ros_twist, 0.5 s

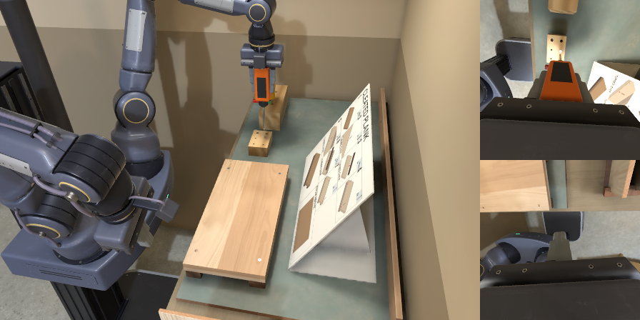R 319 -290 261, 0 31 -95, 0 -95 -31, 0. L 410 325 232, 0 -1 -100, 100 0 0, 42. Base. Camera 617 -713 798, -21 76 -61, 97 23 -6

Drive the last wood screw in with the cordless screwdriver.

right_twist: {linear: {x: 0.000, y: 0.000, z: 0.000}, angular: {x: 0.00, y: 0.00, z: 0.00}}
right_gripper: {position: 0.001}
left_twist: {linear: {x: 0.003, y: 0.007, z: -0.011}, angular: {x: 0.00, y: 0.00, z: 0.00}}
left_gripper: {position: 0.032}
cmd_vel: {linear: {x: 0.000, y: 0.000}, angular: {z: 0.000}}
